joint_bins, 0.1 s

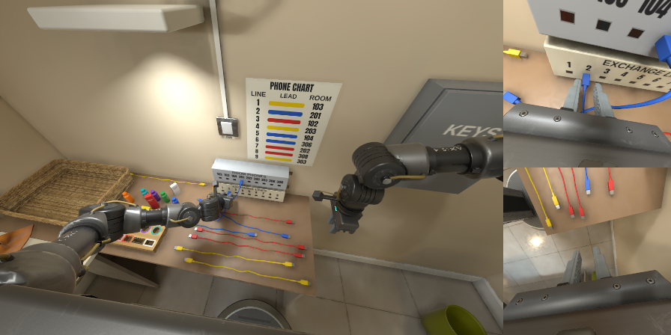R joints 97 34 -113 125 -71 -6 92, 418 -231 1024, 0 0 -100, 100 -5 0, 22. L joints 44 35 -89 93 10 -53 76, 603 193 868, 77 -8 -63, -10 -99 0, 24. Torso joints 873. Base. Camera 130 9 1571, 69 9 -72, 12 -99 0

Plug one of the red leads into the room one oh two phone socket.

126 126 128 124 129 128 126 52 133 134 128 135 115 136 129 55 128 128 128 128
